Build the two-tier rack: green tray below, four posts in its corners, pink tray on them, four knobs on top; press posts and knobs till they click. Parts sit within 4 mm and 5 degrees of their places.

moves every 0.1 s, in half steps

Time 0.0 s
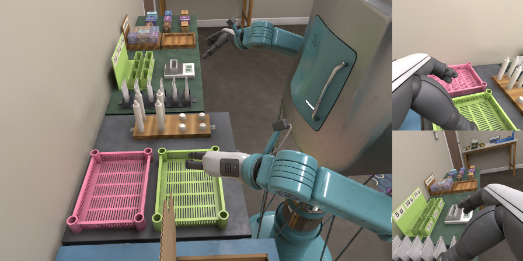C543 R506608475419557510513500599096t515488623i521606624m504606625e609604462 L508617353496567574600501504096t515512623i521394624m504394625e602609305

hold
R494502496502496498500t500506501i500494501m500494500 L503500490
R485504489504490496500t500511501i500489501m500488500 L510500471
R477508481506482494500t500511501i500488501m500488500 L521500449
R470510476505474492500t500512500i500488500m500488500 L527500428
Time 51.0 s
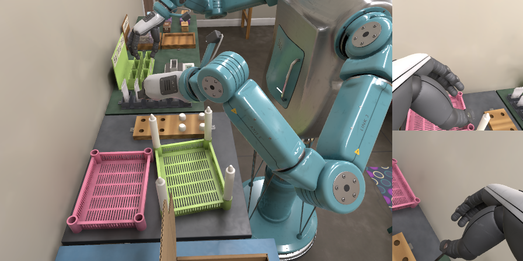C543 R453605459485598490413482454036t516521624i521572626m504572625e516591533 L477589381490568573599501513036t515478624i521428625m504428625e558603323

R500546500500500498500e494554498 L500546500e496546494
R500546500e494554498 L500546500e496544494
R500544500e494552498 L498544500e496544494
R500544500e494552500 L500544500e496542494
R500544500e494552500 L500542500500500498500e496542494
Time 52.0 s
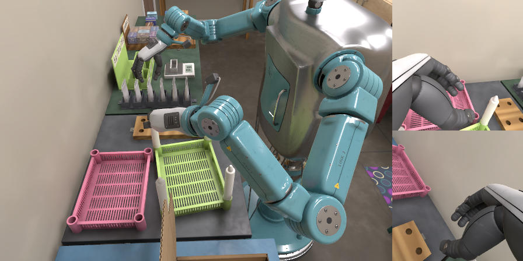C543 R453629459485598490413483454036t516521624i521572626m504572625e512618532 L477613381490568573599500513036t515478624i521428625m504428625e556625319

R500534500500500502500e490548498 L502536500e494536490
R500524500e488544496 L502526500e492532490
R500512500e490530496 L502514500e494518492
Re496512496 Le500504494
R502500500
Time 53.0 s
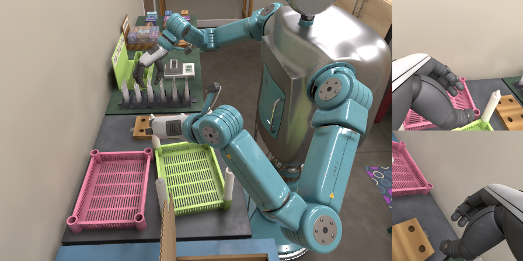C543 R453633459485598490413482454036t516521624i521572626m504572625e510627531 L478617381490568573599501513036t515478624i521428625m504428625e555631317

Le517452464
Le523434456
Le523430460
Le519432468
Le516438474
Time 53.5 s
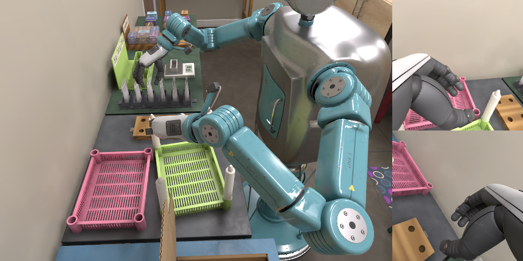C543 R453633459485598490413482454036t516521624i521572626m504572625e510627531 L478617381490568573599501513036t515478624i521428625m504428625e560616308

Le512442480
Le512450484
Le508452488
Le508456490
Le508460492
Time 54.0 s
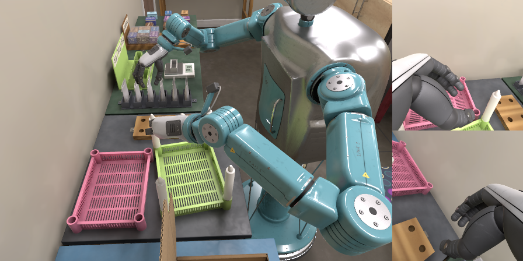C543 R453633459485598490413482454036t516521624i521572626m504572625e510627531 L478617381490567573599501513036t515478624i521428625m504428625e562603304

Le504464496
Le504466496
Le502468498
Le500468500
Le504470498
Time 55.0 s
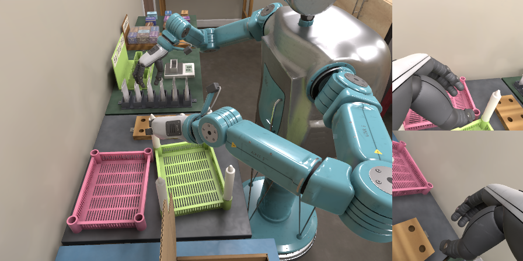C543 R453633459485598490413482454036t516521624i521572626m504572625e510627531 L478617381490567573599501513036t515478624i521428625m504428625e564586303

Re500498500 Le500470504
hold
hold
hold
R500500498i500499500 L498502498
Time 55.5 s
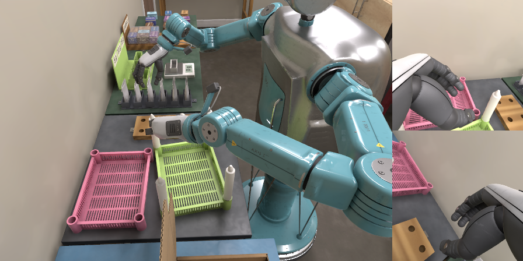C543 R453633459485598490413482454036t516521624i521572626m504572625e510627531 L478617381490567573599501513036t515478624i521428625m504428625e564583304

R494506486502494502500t499505500i500495500m500495500 L490508492500494496500t500496500i500505500m500505500
R487514470504486504500 L480518484498488492500
R479522454508476504500 L470526475496480488500t500495500i500503500m500501500
R475524446510470506500t500504499i500496499 L463530471496474484500t502478494i500513496m500506497
R475524444512464508500t501513497i500490498m500496499 L461532469496470482500t500499500i500502500m500501500
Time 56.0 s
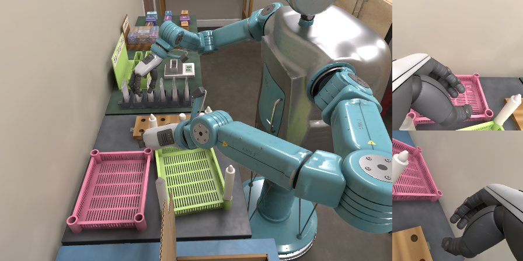C543 R449637451483598493422482440026t515526624i521567625m504567625e507627526 L472622376487570571596493525023t516471623i521434625m504432625e561582305

R477524446512462508500t500501500i500498500m500499500 L463532469494468480500t501486496i500511497m500507498
R479524448512462508500t501507499i500495499m500497499 L465530471494466480500t499510503i500494502m500498502
R479524450512464508500t500494502i500506501m500502501 L467528473494466480500
R479522452512464508500 L469528473494468480500e464480519
R479522454512462508500 L469526473494468480500m500499500
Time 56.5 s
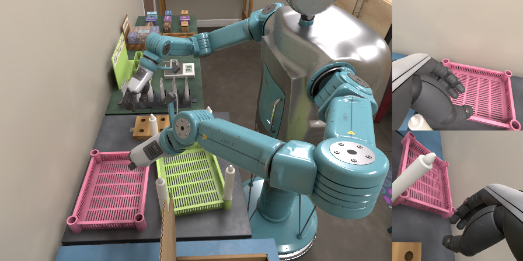C543 R444643437478597498447486416022t515529624i521565625m504566625e502625516 L463630369481575563582478552024t515472624i521434625m504433625e551579309

R481522454512462508500m500501500 L468526475494468480500
R481526452512462508500 L468526475494466480500
R479526450512462508500 L468526475494466480500
R477528450512462508500 L468528475494468480500
R477528448512462510500 L468528477494468480500
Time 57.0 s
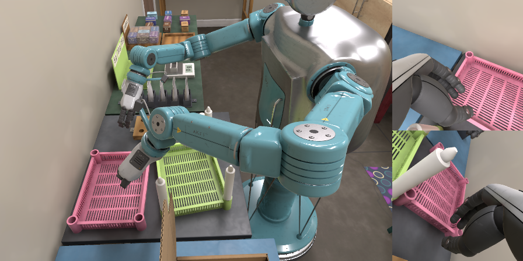C543 R437651423471596499483494402025t515527625i521567625m504567625e498622502 L454638361478583552556467576025t515473624i521433625m504433625e540576316

R475534444512464510500 L468528475494468480500
R473542437510470508500 L468528475494468480500
R471546435506478504500 L467530473494468480500e449500549
R479548452504488502500 L465532473494466480500
R487542472 L461534471494466480500
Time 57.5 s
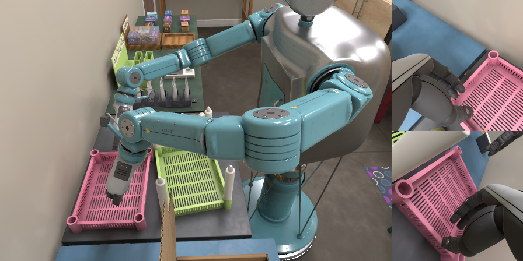C543 R431662409467594499504500400025t515527625i521567625m504567625e497617481 L445646354480589542524463590025t515473624i521433625m504433625e527577327

R492526490 L461538471494468480500
L457544469494470480500
L453552463496476486500
L453558463496486492500
L467554469
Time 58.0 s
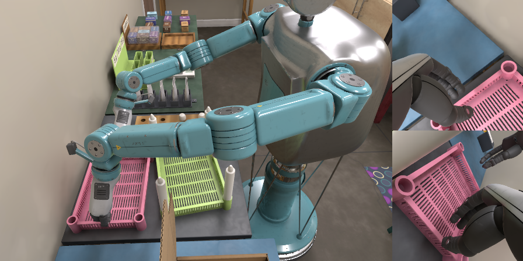C543 R430664408466594499503500400025t515527625i521567625m504567625e498617477 L434659345485592536501464593025t515473624i521433625m504433625e514589344

L480542482498498500500
L490522490
L496508496
hold
hold
hold
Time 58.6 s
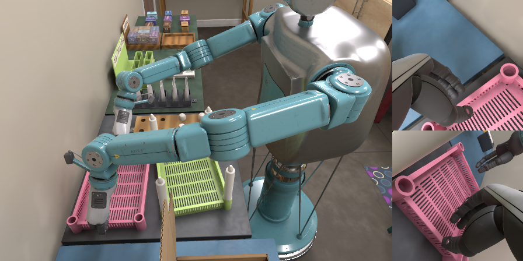C543 R430664408466594499503500400025t515527625i521567625m504567625e498617477 L432664343485592535500465594025t515473624i521433625m504433625e512595348

hold
R500508502e500496506 L500510500
R502520502e500498506 L500520502
R500532502e502502502 L500532502
R500538500e506504496 L500538500
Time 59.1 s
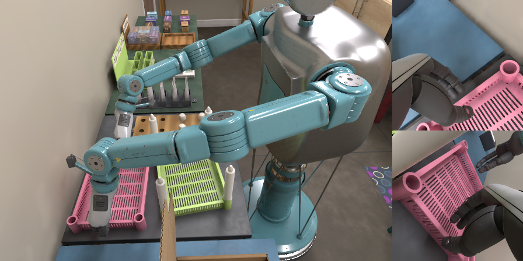C543 R431668409466594499503500400025t515527625i521567625m504567625e498616478 L432668344485592535500465594025t515473624i521433625m504433625e511597350

R500538500e504504492 L500540500
R500532500e504502492 L500532502
R500524500e504498494 L500524502
R500514500e504498496 L500516500
R500506500
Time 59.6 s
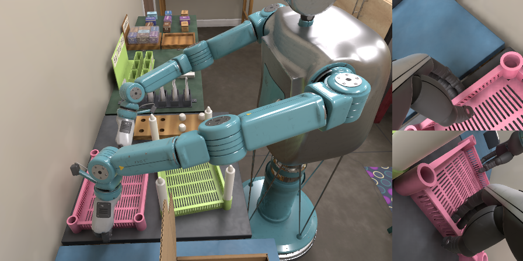C543 R430675409466594499503500400025t515527625i521567625m504567625e498617476 L432675344485592535500465594025t515473624i521433625m504433625e511602352

L500502500
hold
Rt500504500i500497500m500497500 Lt500496500i500502500m500502500
Rt500506500i500495500m500495500 Lt500494500i500505500m500505500
Rm500495500
Rt500505500i500495500m500495500 Lt500495500i500505500m500505500
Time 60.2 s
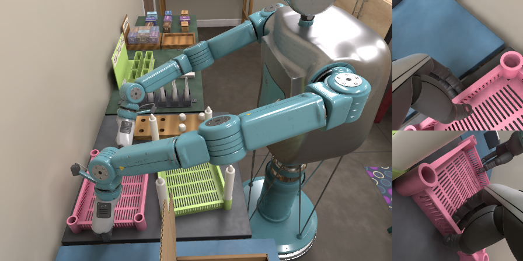C543 R431675409466594499503500400018t515530625i521564625m504564625e499617476 L432675344485592535500465594019t515469625i521436625m504436625e511602353

Rt500505500i500495500m500495500 Lt500496500i500505500m500505500
Rt500505500i500495500m500495500 Lt500496500i500505500m500505500
Rt500505500i500495500m500494500 Lt500496500i500505500m500505500
Rt500505500i500495500m500494500 Lt500495500i500505500m500505500
Rt499505500i500494500m500494500 Lt500495500i500505500m500505500
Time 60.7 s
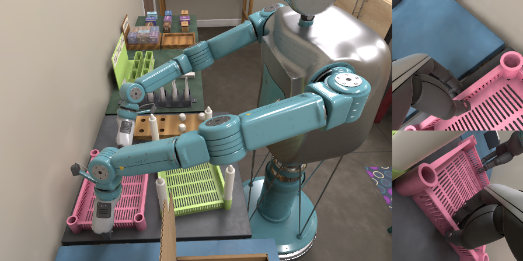C543 R431675409466594499503500400005t516537625i521557626m504557626e499617476 L432675344485592535500465594006t516463625i521443626m504443625e511602353

Rt499500500i500494500m500499500 Lt499495500i500506500m500500499
Rt500506498i500497499m500498499 Lt500496499i500503499m500501499
Rt501514494i499494496m501496497 Lt501489496i500507497m500503498
Rt502522491i499490494m501493496 Lt502481492i499511494m500506498
Rt502521491i499488494 Lt502481491i499513494m500506497
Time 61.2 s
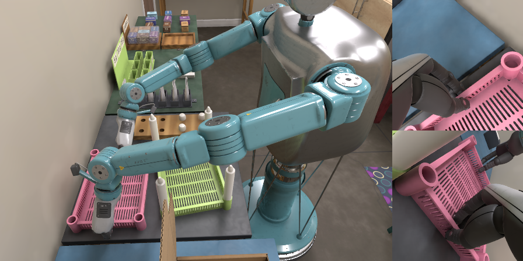C543 R431675409466594499503500400000t516540624i521554625m504554625e499617476 L432675344485592535500465594000t516460624i521446626m504445625e511602353

R500496500t502519493m500493497 L500496500t502481492i499514494m500507497
R500480500 L500478500
R500458500e488478522 L500456500
R500432500e483464528 L500428500
R500414500e484456526 L500410500
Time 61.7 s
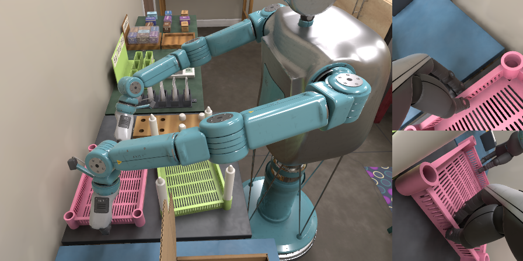C543 R430667408466594499504500400000t516540624i521554625m504554625e496613480 L432667344485593534500465594000t516460624i523446625m503445625e511597349

R500400500e486452520 L500396500
R500396500e490448514 L502394500502498500500
R498396500e492444504 L504394502
R496396500500498500500 L506394500502496500500
R496396500500496500500 L508394502502496500500
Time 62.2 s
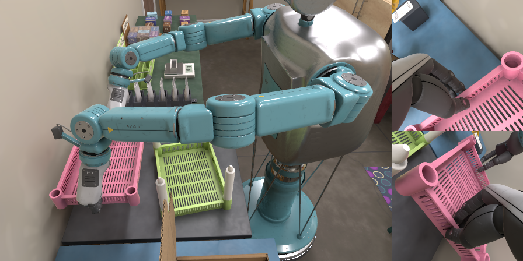C543 R430643409466594498504500400000t516540624i521554625m504554625e493600483 L433643344484593534499465594000t516460624i523447625m503445625e514582346

R500396500502494500500 L514396502502494500500e514442498
R516402502502494500500 L532402507502494500500
R538414507502492500500 L554412509502492500500
R562438513500492500500 L580436516502492500500
R582462518500494500500e493494576 L598460520502494500500e571450427
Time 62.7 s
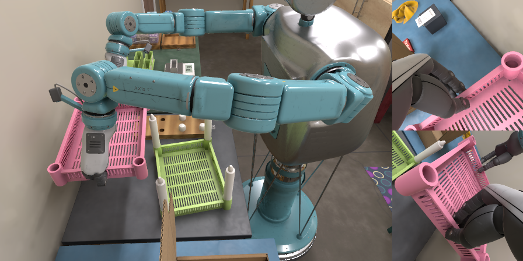C543 R435618410466594496510500401000t516540624i521553625m504554625e492590487 L441618345482592533494465593000t516460624i523447625m503445625e522567338

R594486520502494498500e497508576 L608482522502494500500
R598498520502494498500 L612494522502492498500
R596504518502494498500 L614502522502492498500
R596506518500494498500 L612502522502494498500
R598506520500494498500 L612504522502494498500e563496455
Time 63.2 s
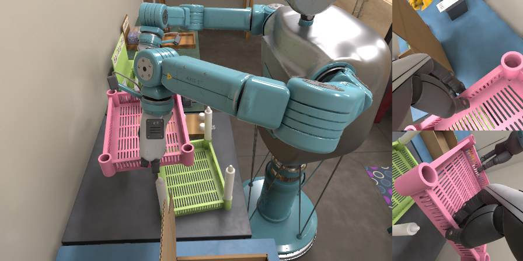C543 R461615415466594494516500401000t516540624i521553625m504554625e492592505 L472615351479592532487465593000t516460624i523447625m503445625e541561322

R600510520502494498500 L608506524e559500461
R594522518502496498500 L600518522502498498500e551508465
R584536516 L586532518e541514471
R558542509 L558542511502498498500
R530542505 L528542507
